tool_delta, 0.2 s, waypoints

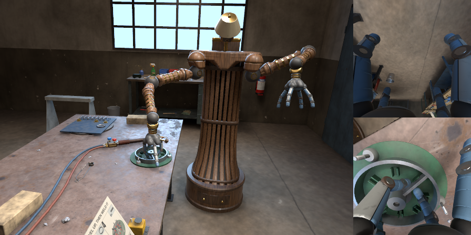R -144 786 1528, 0 100 0, -96 0 -29, 16, tips 0 -18 179, 141 0 162, 0 18 179, -145 0 159. L 799 408 1580, -2 95 -32, 74 23 63, 195, tips 0 110 179, 110 0 179, 0 -110 179, -110 0 179. Base. Camera 1571, 1 31 95, 100 -3 0

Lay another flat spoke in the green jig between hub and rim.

R500500500500500500501t500500500i505500496m500500499r499500499 L500500500500500500500 B500500500
